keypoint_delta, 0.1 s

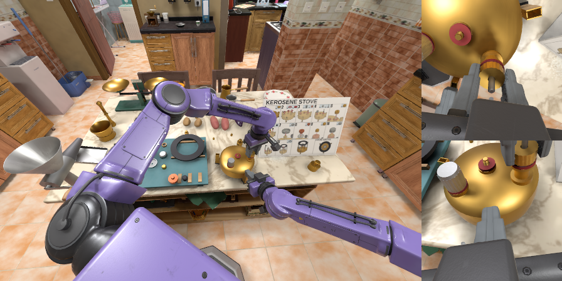R 167 609 337, -28 51 81, 94 -1 33, 0. L 192 572 424, 0 100 0, 91 0 42, 31. Base. Head 31 49. Camera 703, 0 75 66, 100 0 0

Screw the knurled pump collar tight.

R500508502501504497501504497 L500501501497500491503500510 B500500500 E499500
